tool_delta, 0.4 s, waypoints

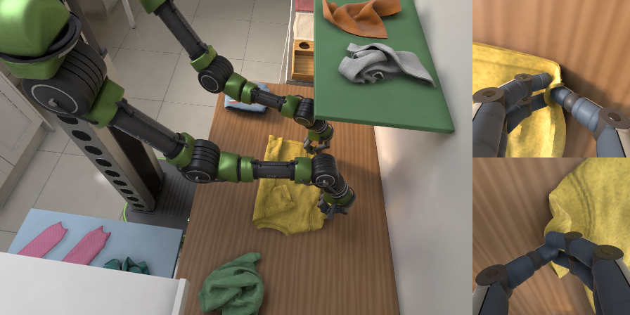R 316 899 332, 4 100 -1, -91 4 42, 0, tips 0 -2 140, 12 2 144, -12 7 145. L 315 950 605, 3 100 0, 99 -3 -12, 0, tips 0 7 143, 12 -8 144, -12 -7 144. Base. Camera 1766, 0 86 51, 100 0 0

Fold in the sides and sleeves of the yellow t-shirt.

R506528473509497500500t500512493i500490494m500485493 L500495491492499500500t500482490i500514494m500514494 B500500500
